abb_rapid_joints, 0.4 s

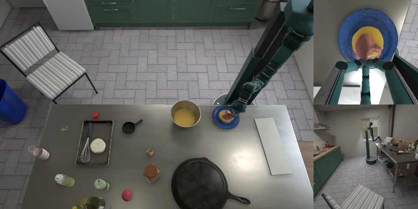R joints 36 10 119 14 -90 161, 409 -214 968, 1 -3 -100, -97 23 -2, 3, tips 0 -10 151, 8 5 150, -8 4 150. Torso joints 756. Base. Camera 1149 -581 2306, -46 -12 -88, -22 98 -2
MoveAbsJ [36.4,10.3,118.6,13.7,-89.9,161.1], vmax, fine, tool0;
g_MoveTo 2.7;
Set_thumb [0.0,-10.5,151.0];
Set_index [8.2,4.8,150.1];
Set_middle [-7.8,4.5,149.8];
Set_torso [756.5];
Set_base [0.0,0.0,0.0];

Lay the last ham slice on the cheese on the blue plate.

MoveAbsJ [35.4,10.5,121.2,10.9,-89.9,160.1], vmax, fine, tool0;
g_MoveTo 0.0;
Set_thumb [0.0,0.1,145.5];
Set_index [-5.0,-2.7,142.1];
Set_middle [4.4,-2.3,142.3];
Set_base [0.1,0.0,0.0];
